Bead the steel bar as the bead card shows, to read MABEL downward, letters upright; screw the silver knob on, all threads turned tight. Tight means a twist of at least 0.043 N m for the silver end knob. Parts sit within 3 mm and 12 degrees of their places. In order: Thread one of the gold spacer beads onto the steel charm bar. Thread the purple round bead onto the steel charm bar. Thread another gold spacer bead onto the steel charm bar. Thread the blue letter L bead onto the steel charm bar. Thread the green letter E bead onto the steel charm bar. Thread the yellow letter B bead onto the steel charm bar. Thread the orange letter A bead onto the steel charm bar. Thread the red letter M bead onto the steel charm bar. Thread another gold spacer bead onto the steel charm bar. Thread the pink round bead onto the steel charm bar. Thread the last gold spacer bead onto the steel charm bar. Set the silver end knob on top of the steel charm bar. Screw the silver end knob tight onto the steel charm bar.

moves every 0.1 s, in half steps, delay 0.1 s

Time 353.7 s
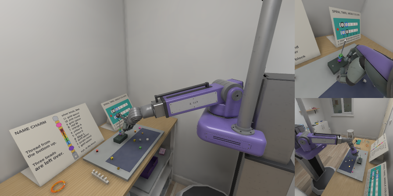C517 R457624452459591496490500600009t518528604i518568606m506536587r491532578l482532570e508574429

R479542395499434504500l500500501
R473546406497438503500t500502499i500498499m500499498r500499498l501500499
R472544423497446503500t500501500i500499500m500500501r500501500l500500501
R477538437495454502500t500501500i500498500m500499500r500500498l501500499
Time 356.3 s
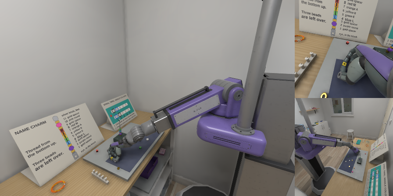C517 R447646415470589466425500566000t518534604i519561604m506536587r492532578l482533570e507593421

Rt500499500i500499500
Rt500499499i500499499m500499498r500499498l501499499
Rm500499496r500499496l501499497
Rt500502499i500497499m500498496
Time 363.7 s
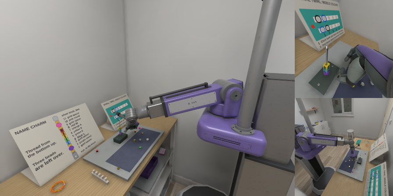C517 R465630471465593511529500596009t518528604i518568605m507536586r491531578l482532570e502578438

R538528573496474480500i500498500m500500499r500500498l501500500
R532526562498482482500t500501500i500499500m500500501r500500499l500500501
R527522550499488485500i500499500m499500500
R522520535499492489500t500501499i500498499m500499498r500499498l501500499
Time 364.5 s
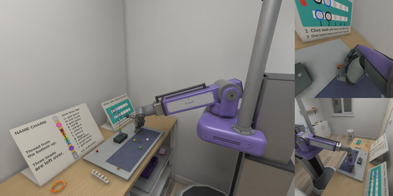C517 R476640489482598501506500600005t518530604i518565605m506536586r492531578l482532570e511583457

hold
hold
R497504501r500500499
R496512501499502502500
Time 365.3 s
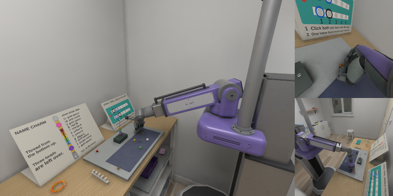C517 R475644489483598501507500600005t518531603i518565605m506536587r491531578l482532570e509586457

R499510502
R499506502
hold
hold
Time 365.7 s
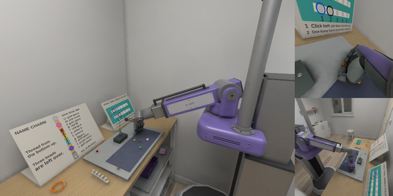C517 R474646489483598502507500600005t518531603i518565605m506536587r491531578l482532570e508589457

Rt500501500i500498499
Rt500504501i501495499
hold
R502498501t500504500i501495499
Ri501495499
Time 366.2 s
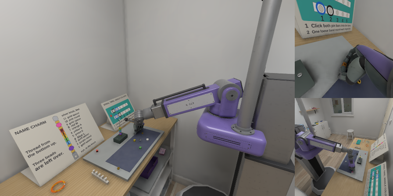C517 R474646489483598502507500600000t518534604i519560604m506536587r491531578l482532570e508589457

Ri500498499
Rt500499499m500500499r500500498l501500499
Rm500499496r500499496l501500497
Rt500502499i500497499m500498496
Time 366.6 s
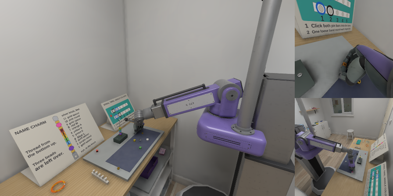C517 R474646489483598502507500600000t517534604i519559604m506536586r492531578l482532570e508589457

Rm500498496r500499496l501500497
Rm500499497r500499496
Rl501500498
Rm500500498
Rr500500498
R502492501
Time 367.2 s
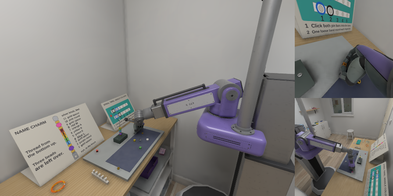C517 R474646489483598502507500600000t517535604i519558604m507534581r492530573l483532565e508589457

R501480498
R498462495
R494446487
R488430473
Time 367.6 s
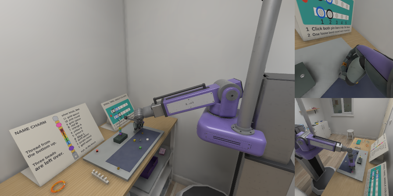C517 R474642489483598501507500600000t517535604i519559604m507534580r492530572l483532565e508586456

R485416459500502500500
R480406449500508500500
R476400441500512500500
R468400438500516500500
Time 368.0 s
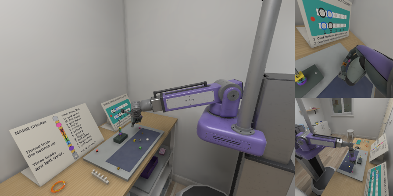C517 R471628482483599502509500600000t517535604i519559604m507534580r492530572l483532565e505574450

R461402440498522499500
R456414451498530499500
R449428459500534500500
R447448469500534500500
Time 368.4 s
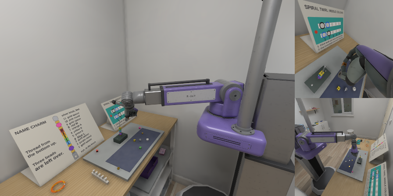C517 R463608470484599505526500596000t517535604i519559604m507534580r492530572l483532565e495559441

R449468476500532500500
R458484481500524500500
R469496485500516500500
R482500490
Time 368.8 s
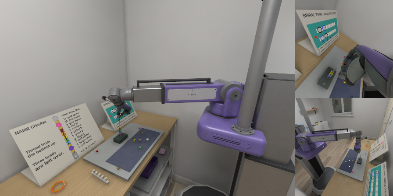C517 R454602465485599508544499590000t517535604i519559604m507534580r492530572l483532565e479553436

hold
hold
hold
R499500504499500502500
R495504507
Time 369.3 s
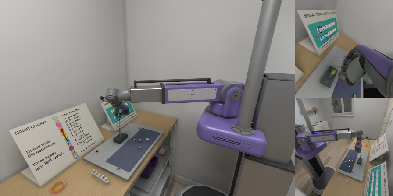C517 R452603464485599508546500589000t517535604i519559604m507534580r492530572l483532565e475553435

R495510507499502502500
R498512506
R499512504
R501508503
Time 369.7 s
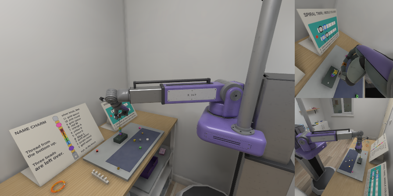C517 R451605465484598508546500589000t517535604i519559604m507534580r492530572l483532565e475555436

R501508503
R502506501
R502508501
R502510501
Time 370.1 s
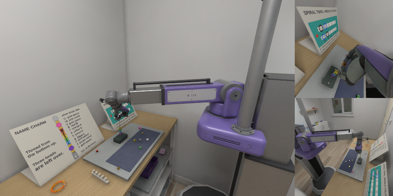C517 R451607465484598508546500589000t517535604i519559604m507534580r492530572l483532565e474556436

R502518501501500503500
R502524501504500508500
R504538501507500515500
R504546501510500520500
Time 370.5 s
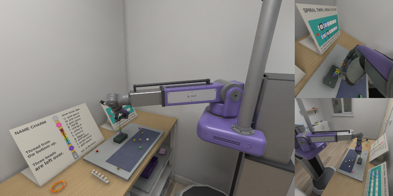C517 R451611465481598510546500589000t518535604i519559604m507534580r492530572l483532565e475559435

R504548499510500520500
R503544499509500518500
R502532501506500513500
R502520501505500510500t500500499
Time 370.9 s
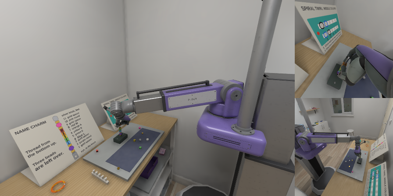C517 R450620465469594516546500589000t518535604i519558604m507534580r492530572l483532565e480569433

Rt500499500i500499500
R502502501i500501500r500499500
Ri500502500r500500499
Rt500499500i500502500r500500499
